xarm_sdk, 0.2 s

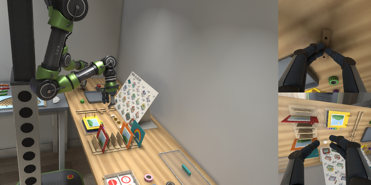R 301 -173 1036, 1 25 -97, -15 96 24, 25, tips 0 -22 146, 12 20 147, -12 20 147. L 328 565 821, 0 0 -100, 47 88 0, 2, tips 0 9 144, 12 -10 146, -12 -10 146. Base. Camera -90 -1306 1629, 42 82 -39, 91 -40 12
right.set_servo_cartesian([301.2, -173.0, 1035.8, 165.8, 2.9, -171.7])
right.set_gripper_position(168)
right.move_thumb(0.0, -21.6, 145.6)
right.move_index(11.5, 20.4, 146.7)
right.move_middle(-11.5, 20.5, 146.6)
left.set_servo_cartesian([327.8, 565.5, 820.7, 179.9, 0.1, 151.7])
left.set_gripper_position(16)
left.move_thumb(0.0, 9.4, 144.4)
left.move_index(11.5, -9.9, 146.2)
left.move_middle(-11.5, -10.1, 145.7)
base.move(0.0, 0.0, 0.0)

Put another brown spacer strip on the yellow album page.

right.set_servo_cartesian([301.2, -173.1, 1035.9, 165.8, 2.9, -171.7])
right.set_gripper_position(169)
right.move_thumb(0.0, -21.6, 145.5)
right.move_index(11.5, 20.5, 146.7)
right.move_middle(-11.5, 20.8, 146.6)
left.set_servo_cartesian([328.7, 566.1, 848.8, 179.8, 0.1, 151.7])
left.set_gripper_position(0)
left.move_thumb(0.0, 1.8, 141.4)
left.move_index(11.5, -3.6, 143.8)
left.move_middle(-11.5, -4.6, 143.6)
